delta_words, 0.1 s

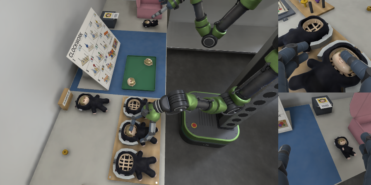R 114 556 1000, -72 57 39, 40 -13 91, 126, tips 0 -75 146, 12 74 147, -12 74 147. L -16 691 224, -53 55 -64, -71 13 70, 60, tips 0 39 146, 12 -38 147, -12 -38 147. Camera 775, -1 84 54, 100 1 0

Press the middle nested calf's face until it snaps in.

R left 1 L left 1 up 14 away 1 tipright 1 open 4t500504500i500499500m500500499
